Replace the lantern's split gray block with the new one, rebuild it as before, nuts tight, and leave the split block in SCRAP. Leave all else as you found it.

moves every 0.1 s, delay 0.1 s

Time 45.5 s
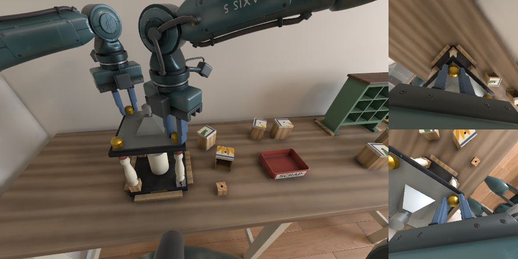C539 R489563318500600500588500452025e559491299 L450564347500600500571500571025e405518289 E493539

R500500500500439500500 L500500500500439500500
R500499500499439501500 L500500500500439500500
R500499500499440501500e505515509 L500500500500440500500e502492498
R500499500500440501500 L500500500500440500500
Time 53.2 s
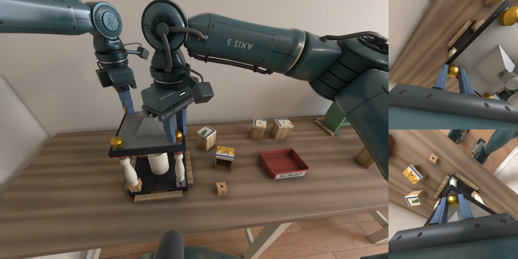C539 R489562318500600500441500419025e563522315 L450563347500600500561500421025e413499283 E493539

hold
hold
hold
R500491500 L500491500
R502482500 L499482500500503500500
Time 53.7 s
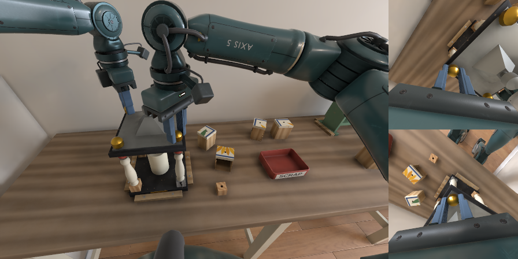C539 R489562318500600500441500419025e563522315 L450563347500600500561500420025e413500283 E493539

R511476499e509483494 L498478499500516500500e501494496
R524476499500501500500e523478490 L495481497500532500500e496497496
R541485499500502500500e539486488 L488486494500544500500e487502494
R553495498500502500500e550499487 L481491491500549500500e480505492
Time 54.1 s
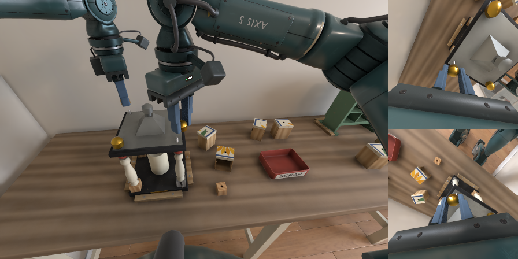C539 R494553318500600501440500420025e567516313 L449555347500600500540500408025e412498282 E493539

R558500498499502499500e553507485 L475496489500551500500e475508490
R558501498499502499500e552510482 L473500488500552501500e474509489
R557507498500502499500e551514478 L474505488499553501500e476511490
R554516498500502499500e547518476 L479508490499552500500e479512491
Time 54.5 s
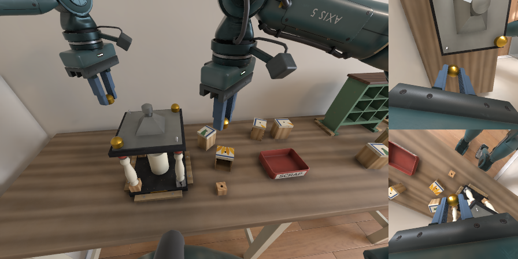C539 R517552317500600500438500422025e589517306 L439553342500600500467500406025e402501277 E493539

R542531498500502500500e539523479 L483512492499552500500e482514494
R528545499500502500500e529526484 L487516494500552500500e484515496
R514554499500502499500e517525491 L491522496500553500500e487517500
R505557500500502499500e509524497 L495527498500553500500e490517501
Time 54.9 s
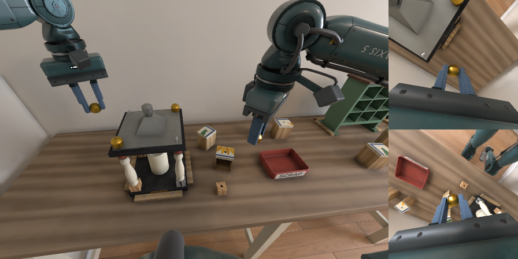C539 R536565317500600500436500424025e607527297 L432558338500600500410500456025e393506274 E493539

R500557500500502500500e505524499 L498529499500552500500e492517503
R500557500e503524500 L499531500500551500500e493518504
R500557499500502500500e502523500 L500536500500546501500e495519505
R500555499e500522501 L500541500500538500500e496520505
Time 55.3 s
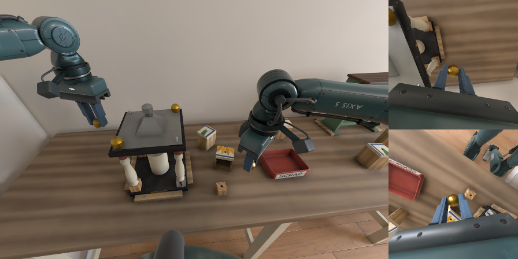C539 R537587317500600500434500425025e609537296 L430568338500600500403500522025e390514275 E493539

R500545500 L500548500500523500500e496521505
R499533500 L500553500e498522507
R499520500 L500557500e500523508
R500511500 L500555500e501522507
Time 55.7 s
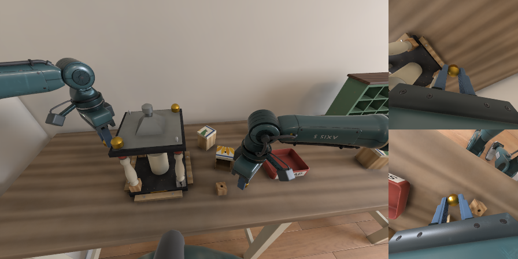C539 R537608317501600500432500426025e609545297 L430587338500600500423500563025e388523278 E493539

R500507500 L500545500
R500505500 L500532500
R500503500 L500520500
L500512500
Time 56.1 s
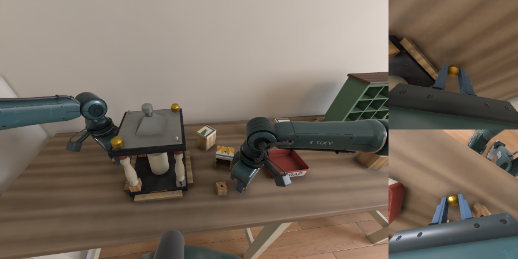C539 R537613317501600500433501426025e609547297 L430608338500600500422500563025e389531280 E493539

L500507501
L500505501
L501503500
hold
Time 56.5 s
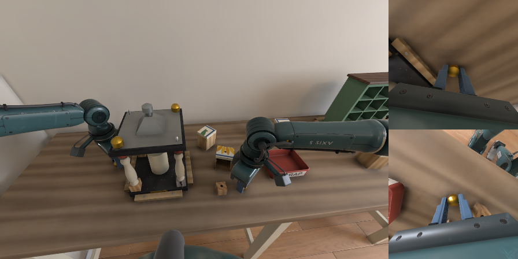C539 R537613317501600500433501426025e609547297 L430614338500600500422500563025e389533281 E493539

hold
R500501500500500500515 L500502500500500500515
R501499500 L499500500
R501495500 L499496500
R500491500 L500490500
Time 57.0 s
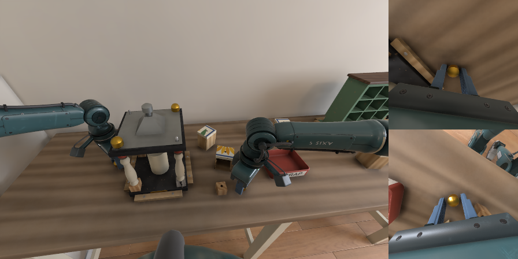C539 R537613317501600500433501426039e609547297 L430614338500600500422500563036e389533281 E493539

R500485499 L501484500
R500478500500504500500 L500477500500503500500
R500470500500522500500 L499466500500520500500e498484495
R500466500500541500500 L499456500500540500500e498481494
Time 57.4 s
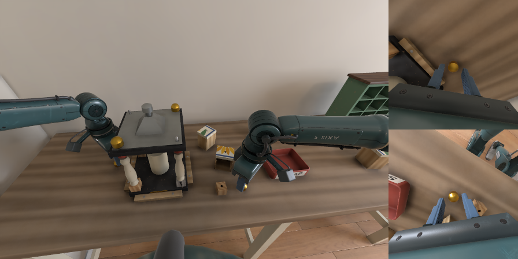C539 R537607317500600500431501428040e609544297 L430607338500600500423500564040e388531280 E493539

R500463501500551500500 L500451500500549500500e499482494
R500462501500553500500 L500451499499551501500e500484495
R500462500500554500500 L500450500499552501500e501485496
R500463500500554500500 L501450500500552500500e502486497
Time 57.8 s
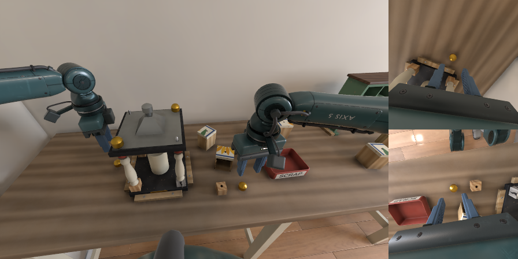C539 R537591317500600500401500488040e610538296 L430587338500600500479500598040e387523277 E493539

R500463500500554500500 L502451499500552500500e503486497
R499463500500554500500 L503454497499552501500e505486499
R499463501500554500500 L506460494499552501500e505487499
R499464502500554500500 L511466489500552500500e504490499
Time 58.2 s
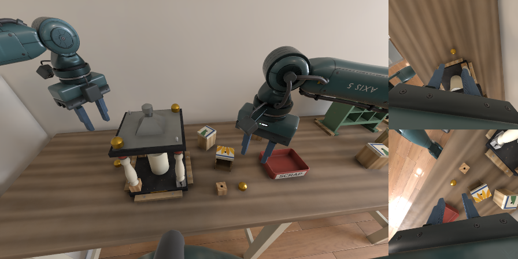C539 R537575317500600500422500563040e609531296 L431566337500600500553500585040e389517276 E493539

R496467503500554500500 L517474483500552500500e502493498
R492471504500554500500 L522481478500552500500e501496499
R489476507500554500500 L527489473499552500500e501497500
R485480510500554500500 L531496468499551500500e502499501
